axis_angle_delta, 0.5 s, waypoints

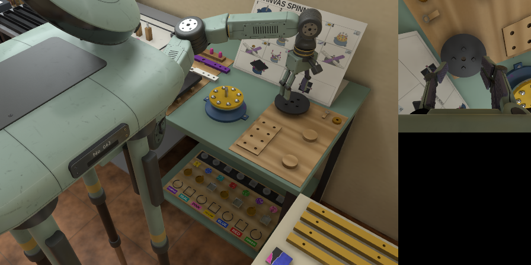R 741 -217 78, -1 0 -100, -91 42 1, 71. Base. Camera -212 -548 836, 55 44 -71, 61 -79 -1

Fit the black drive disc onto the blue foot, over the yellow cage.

position: 0.4 -0.2 -3.7; rotation: -0.23 -0.62 -0.75 0.8
base: 0.0 0.0 0.0
